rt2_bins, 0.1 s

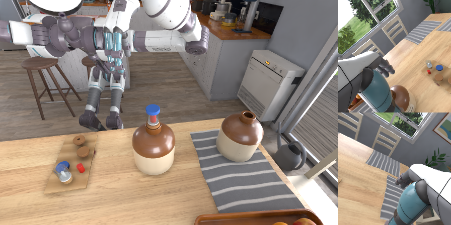R 670 -152 415, 0 0 -100, 100 0 0, 119, tips 21 -14 152, 30 130 154, 6 130 155. L 572 399 393, 0 0 -100, -100 3 0, 109, tips 22 7 153, 30 -122 155, 6 -123 154. Base. Camera 1079 571 604, -77 -2 -64, -5 100 4

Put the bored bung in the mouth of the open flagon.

0 128 128 128 128 128 128 0 128 128 128 128 128 128 128 128 128 131 116 113 128 129 124 60 128 125 128 128 131 128 128 131 128 128 128 128
